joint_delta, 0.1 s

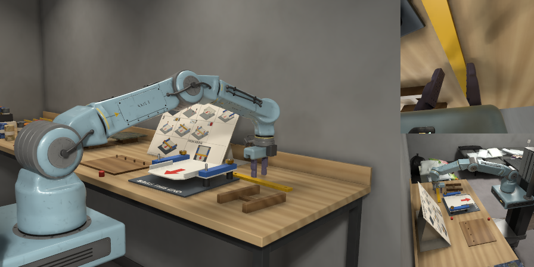R joints -1 69 -20 45 -3 82 56, 760 -70 36, 0 0 -100, 100 -6 0, 40. Torso joints 488. Base. Camera -348 -861 379, 71 69 -16, 70 -71 1

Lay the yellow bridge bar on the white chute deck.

R496499501525512466514497 B500500500
